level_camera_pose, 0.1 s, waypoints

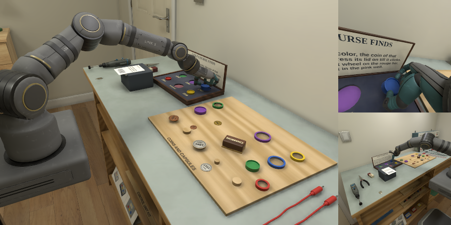R 148 423 951, 9 91 42, 98 0 -21, 21, tips 14 16 91, 14 62 92, 5 37 54. Base. Camera 456, 0 50 87, 100 0 0
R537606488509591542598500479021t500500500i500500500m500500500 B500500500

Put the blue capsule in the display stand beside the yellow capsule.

R538608489508591542598500481006t500503499i501495499 B499500500
